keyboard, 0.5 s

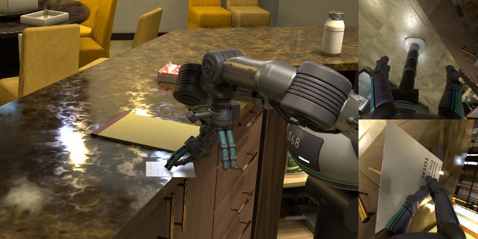R 18 681 1432, -68 64 -36, -56 -77 -30, 0, tips 0 18 91, 8 17 103, -8 17 103. L 93 460 1038, 0 100 0, -38 0 93, 83, tips 0 50 96, 8 -49 97, -8 -49 97. Camera 681, 2 35 93, 100 -5 0

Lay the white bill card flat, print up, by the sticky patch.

R> d3 r1 w2 thumb 0 -1 1 index 0 1 -1
